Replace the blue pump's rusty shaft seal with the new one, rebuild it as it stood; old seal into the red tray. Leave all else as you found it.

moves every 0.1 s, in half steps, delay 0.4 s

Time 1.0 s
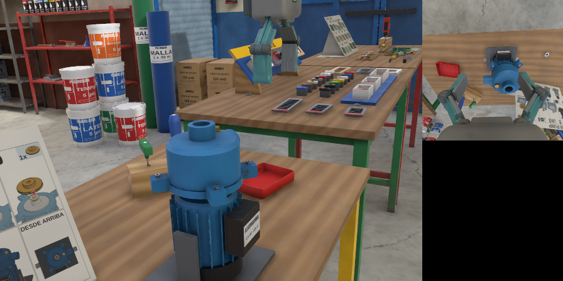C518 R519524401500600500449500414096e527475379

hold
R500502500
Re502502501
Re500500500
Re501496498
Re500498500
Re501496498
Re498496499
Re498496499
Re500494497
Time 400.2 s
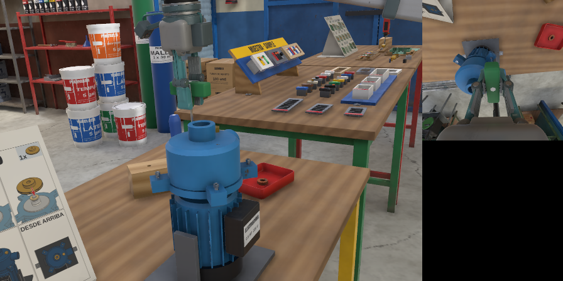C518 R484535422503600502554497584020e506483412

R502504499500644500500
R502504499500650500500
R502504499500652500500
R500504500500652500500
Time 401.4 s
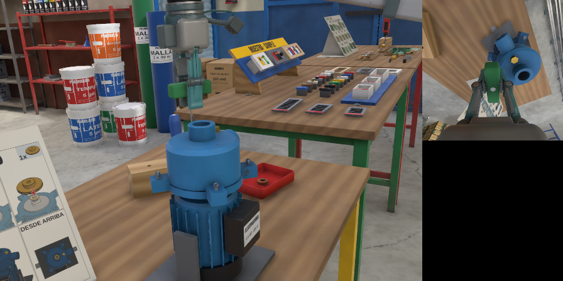C518 R485535422500600497528497404020e508483414

R498504501500652500500
R498504501500650500500
R498504501500650500500
R498504501500652500500
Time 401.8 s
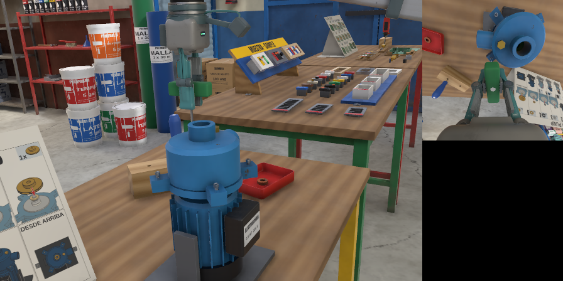C518 R485535422497600498443497418020e509483413

R498504501500652500500
R498504501500652500500
R499504503500652500500
R501504502500652500500
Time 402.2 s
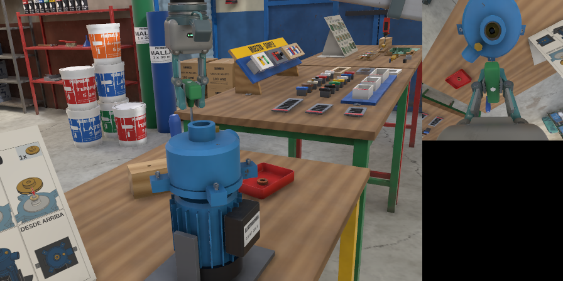C518 R484535422497600501400497491020e509483412

R501504502500652500500
R501504502500650500500
R500504500500638500500
R500502500500618500500
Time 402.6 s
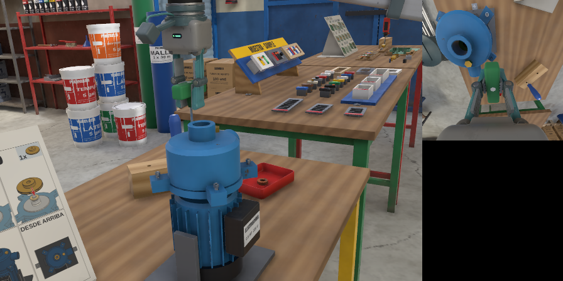C518 R484535422499600503430497571020e508483411

R500494500500578500500
R500484500500534500500
R500484500500476500500
R500488500500426500500
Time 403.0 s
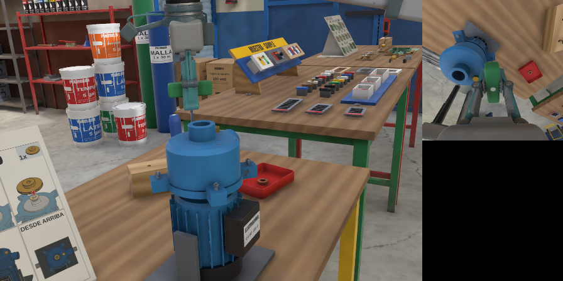C518 R484535422501600503503497600020e507483411

R500496500500388500500
R499498498500366500500
R501500497500356500500
R501500497500352500500
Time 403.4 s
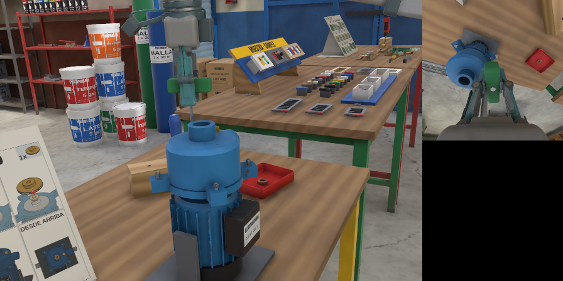C518 R484533422501600503502497600020e507481411

R500500500500350500500
R500500500500350500500
R502500499500350500500
R502500499500350500500
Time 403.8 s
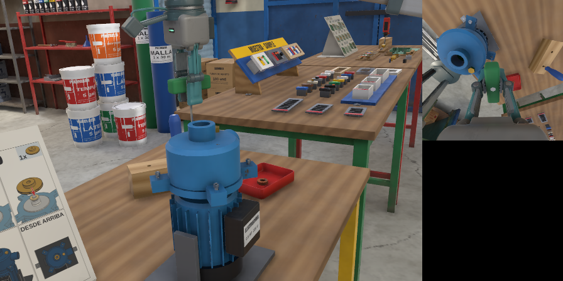C518 R484533422498600503429497570020e508481411

R502500499500348500500
R501500502500348500500
R501500502500350500500
R501498502500350500500
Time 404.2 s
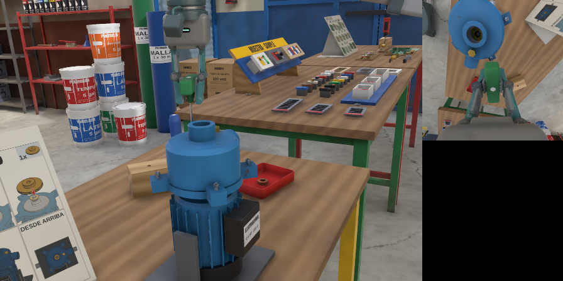C518 R484533422497600501401497490020e509481412

R500498500500350500500
R500500500500350500500
R500500500500350500500
R501500502500350500500
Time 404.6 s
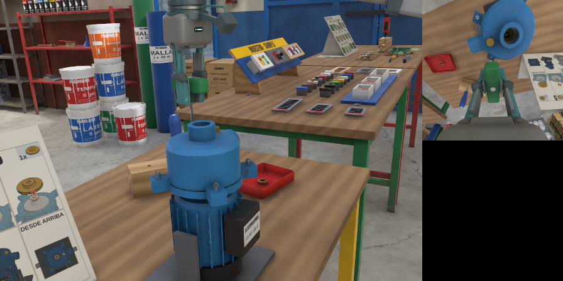C518 R485533422498600498445497417020e509481414

R501500502500348500500
R500500500500348500500
R500500500500348500500
R500498500500350500500
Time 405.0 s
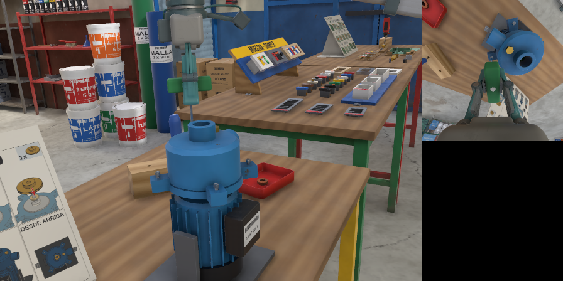C518 R485533422500600497529497404020e507481414

R500498500500350500500
R498500501500350500500
R498502501500350500500
R498504501500352500500
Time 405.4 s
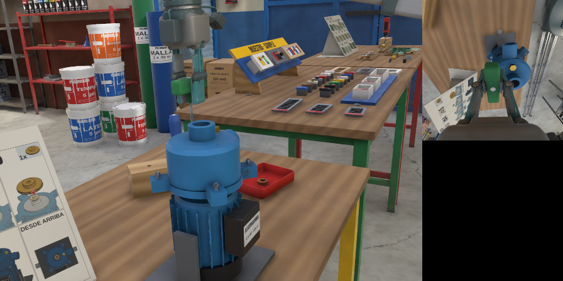C518 R485533422503600498593497463020e506481414

R500504500500368500500
R500504500500392500500
R500508500500432500500
R500514500500466500500
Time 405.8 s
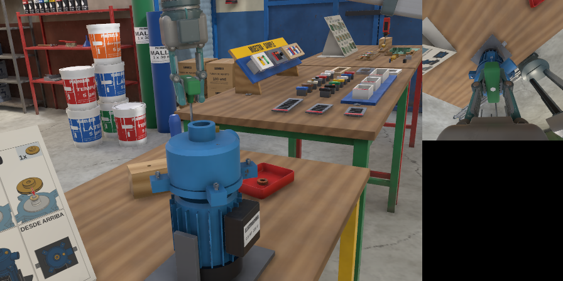C518 R484533422504600501588497547020e505481413

hold
R500508500
hold
hold
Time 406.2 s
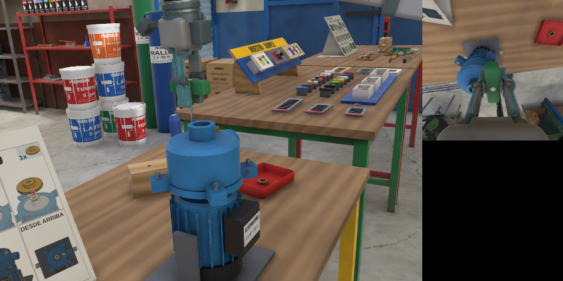C518 R484534422503600502556497583020e506482412

R500504500500534500500
R500504500500572500500
R500504500500610500500
R500504500500632500500
R502504499500644500500
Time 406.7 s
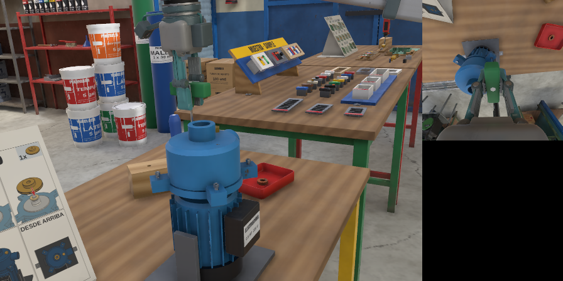C518 R484535422503600502555497583020e506483412

R502504499500650500500
R502504499498652501500
R500504500498654501500
R500504500497654499500
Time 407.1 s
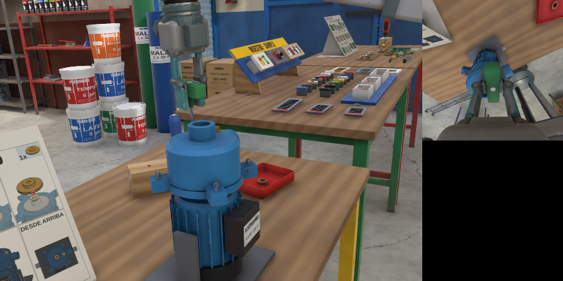C518 R485535422503600500593497536020e505483413

R499504498499652498500
R499504498499652498500
R499504498500652500500
R499504498500654500500
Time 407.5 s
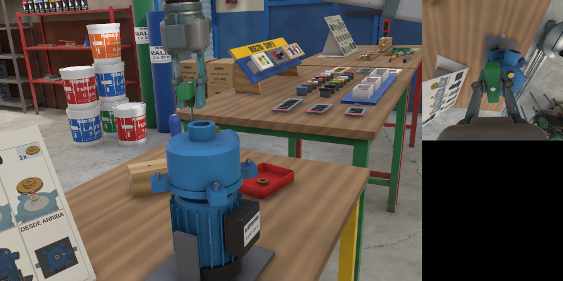C518 R485535422502600498587497451020e506483414

R499504498500654500500
R499504498500652500500
R499504498498652501500
R500504500498652501500
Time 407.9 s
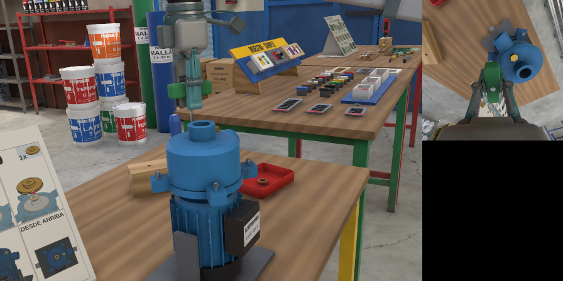C518 R485535422499600497518497402020e508483414

R498504501498654501500
R498504501500654500500
R497504499500652500500
R498504501500652500500
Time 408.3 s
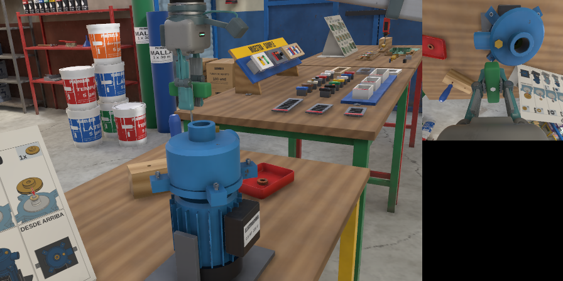C518 R485535422497600499435497424020e509483413

R498504501500652500500
R498504501500654500500
R498504501500654500500
R501504502500652500500
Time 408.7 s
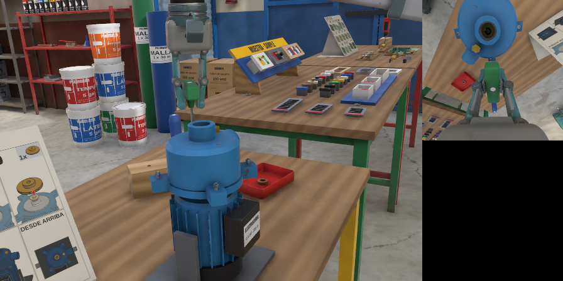C518 R484535422497600502400497502020e509483411

R501504502500650500500
R501504502500638500500
R500502500500618500500
R500494500500580500500
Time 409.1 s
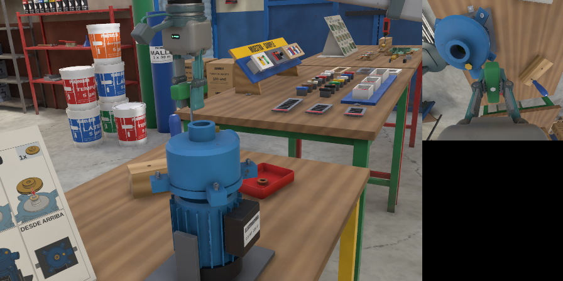C518 R484535422499600503438497579020e507483411

R500484500500536500500
R500482500500478500500
R500486500500426500500
R500496500500386500500
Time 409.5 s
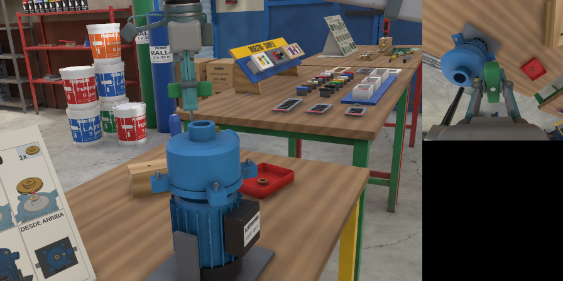C518 R484535422501600503509497600020e506483411

R499500498500366500500
R501500497500356500500
R501500497500352500500
R500500500500350500500
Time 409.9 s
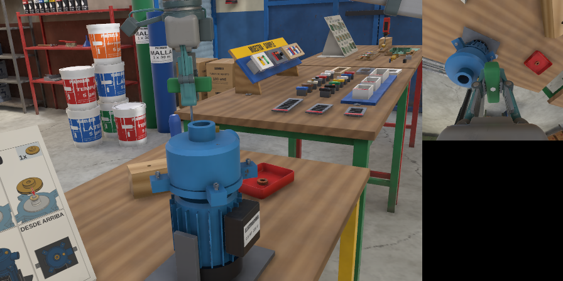C518 R484533422501600503494497600020e507481411

R500500500500350500500
R502500499500350500500
R502500499500350500500
R502500499500348500500
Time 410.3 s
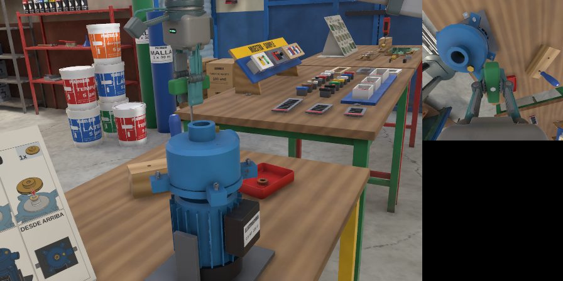C518 R484533422498600503422497562020e508481411

R503500501500348500500
R501500502500350500500
R501498502500350500500
R500498500500350500500
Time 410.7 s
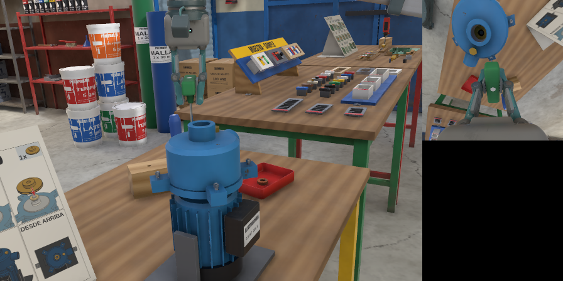C518 R484533422497600500402497479020e509481412

R500498500500350500500
R500500500500350500500
R501500502500350500500
R501500502500348500500
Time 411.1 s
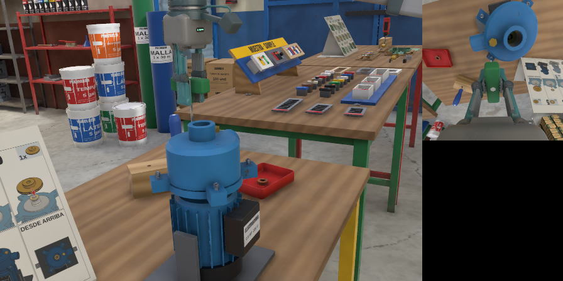C518 R485533422498600497455497411020e509481414

R500500500500348500500
R500500500500350500500
R498500501500350500500
R499500503500350500500
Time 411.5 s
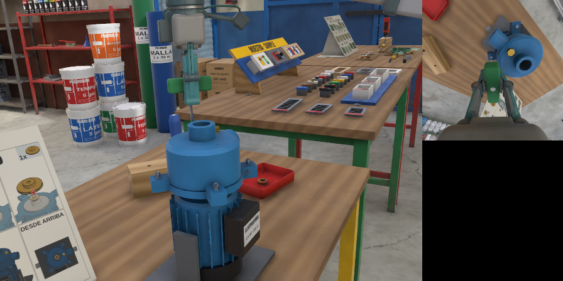C518 R485533422500600496540497408020e507481415

R498500501500350500500
R500500500500350500500
R500502500500352500500
R500504500500368500500
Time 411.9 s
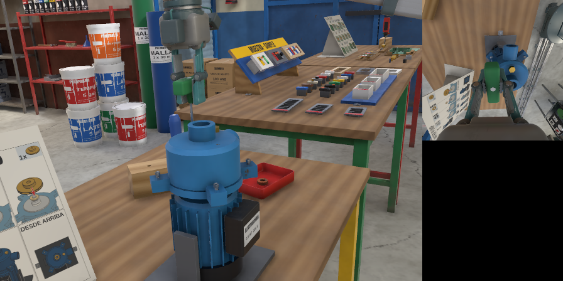C518 R485533422503600498596497473020e505481414

R500506500500392500500
R500510500500430500500
R500514500
hold
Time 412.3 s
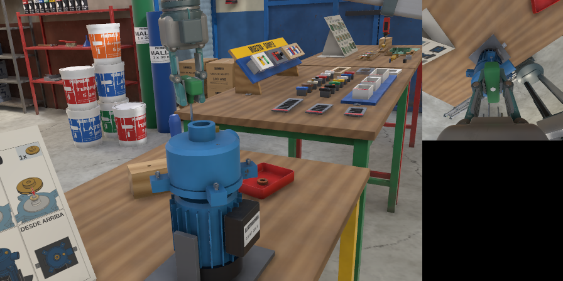C518 R485533422504600501583496556020e505482412

hold
hold
hold
R498502501
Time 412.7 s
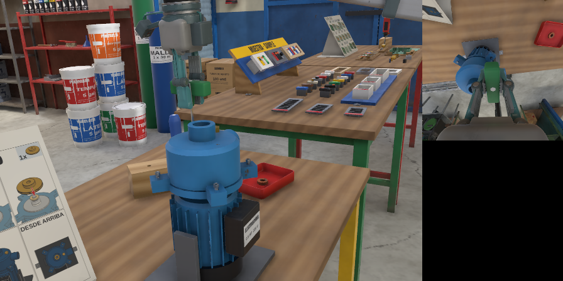C518 R485534422503600502555496584020e506483412

R498496501
hold
hold
R499504498
R499510498
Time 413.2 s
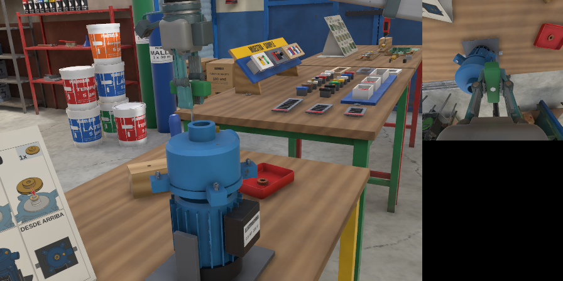C518 R485534422503600502554496584020e505482412

R500512500
R500506500
hold
hold
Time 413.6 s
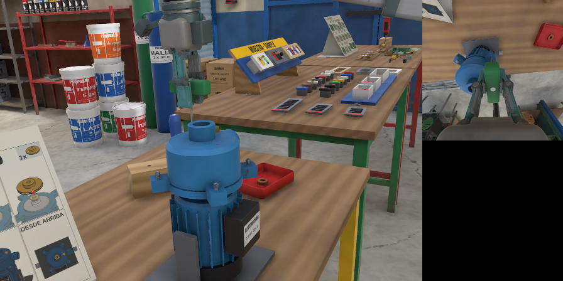C518 R484534422503600502554496584020e505483412

R500504500500534500500
R502504499500570500500
R503504501500608500500
R503504501500632500500
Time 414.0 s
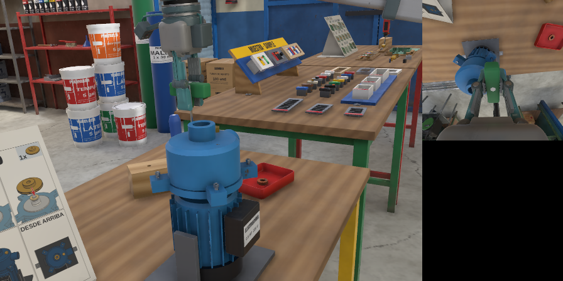C518 R484535422503600502555497584020e505483412

R502504499500644500500
R502504499500650500500
R502504499499652498500
R500504500497652499500
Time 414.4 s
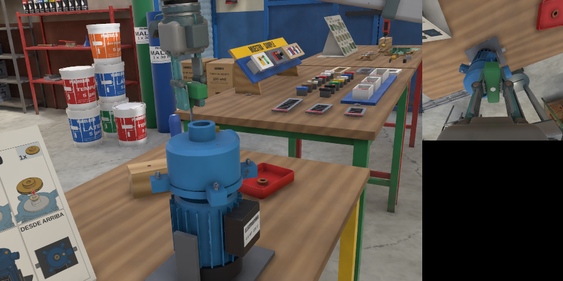C518 R485535422503600501589497545020e505483413

R500504500497652499500
R502504499500652500500
R501504497500652500500
R499504498500652500500
